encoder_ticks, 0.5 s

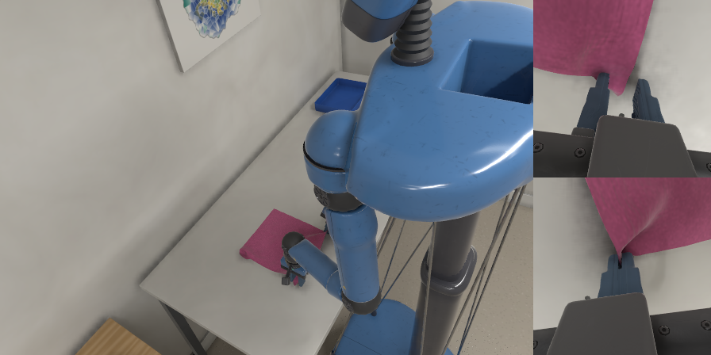R joints -19 -23 99 0 -57 -72, 335 -130 830, 31 10 -94, 95 0 31, 2. L joints -22 -14 94 -1 -76 -68, 330 118 825, 6 0 -100, -100 1 -6, 28. Torso joints 838. Base. Camera -194 735 2086, 50 -54 -68, -82 -55 -16
1833,1792,3172,2044,1398,1230,2,1794,1888,3114,2034,1182,1277,28,838,0,0,2048

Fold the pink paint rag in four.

1833,1792,3172,2044,1397,1231,0,1794,1893,3085,2034,1208,1277,28,838,0,0,2048
